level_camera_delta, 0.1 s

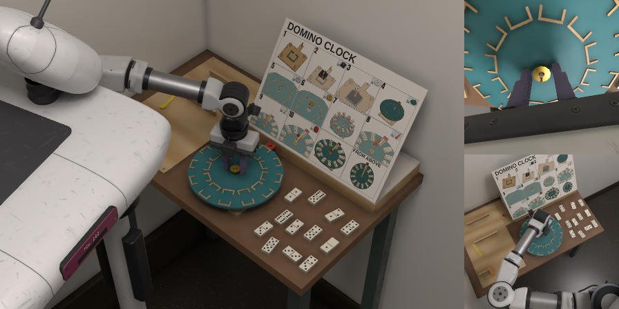R -14 1378 1342, 0 100 0, 93 0 -38, 32. Base. Camera 1422, -1 70 71, 100 2 0

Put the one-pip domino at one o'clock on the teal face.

R500484499 B500500500
